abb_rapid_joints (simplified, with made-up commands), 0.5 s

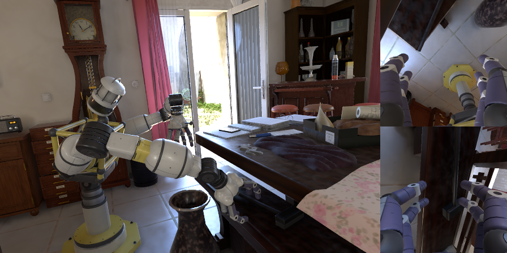R joints -41 136 27 79 -22 28 135, 1010 -509 74, 56 37 -74, 62 41 67, 98, tips 29 -62 234, 29 62 235, -29 62 235, -29 -62 235. L joints 116 10 -76 86 -76 107 -37, 674 -25 254, 0 0 -100, -46 -89 0, 202, tips 29 117 235, 29 -117 235, -29 -117 235, -29 117 235. Torso joints 178. Camera 781 -1579 706, -2 98 -19, 100 0 -9
T_ROB_R: MoveAbsJ [-41.3,136.1,26.6,79.3,-22.1,27.7,134.8], v10, fine, tool0;
T_ROB_R: g_MoveTo 98.4;
T_ROB_R: Set_thumb [29.5,-61.9,234.3];
T_ROB_R: Set_index [29.5,62.2,234.8];
T_ROB_R: Set_middle [-29.5,62.2,234.8];
T_ROB_R: Set_ring [-29.5,-61.9,234.8];
T_ROB_L: MoveAbsJ [116.3,10.1,-76.1,86.3,-76.2,107.0,-37.1], v10, fine, tool0;
T_ROB_L: g_MoveTo 201.7;
T_ROB_L: Set_thumb [29.5,116.8,234.6];
T_ROB_L: Set_index [29.5,-116.7,234.6];
T_ROB_L: Set_middle [-29.5,-116.7,234.6];
T_ROB_L: Set_ring [-29.5,116.8,234.6];
Set_torso [178.1];

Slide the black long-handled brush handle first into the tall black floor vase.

T_ROB_R: MoveAbsJ [-42.1,136.6,27.1,79.9,-21.5,25.1,134.9], v30, fine, tool0;
T_ROB_R: g_MoveTo 99.0;
T_ROB_R: Set_thumb [29.5,-62.0,234.2];
T_ROB_R: Set_index [29.5,62.5,234.9];
T_ROB_R: Set_middle [-29.5,62.6,234.9];
T_ROB_R: Set_ring [-29.5,-62.3,234.8];
T_ROB_L: MoveAbsJ [116.2,10.1,-76.1,86.4,-76.3,106.9,-37.1], v10, fine, tool0;
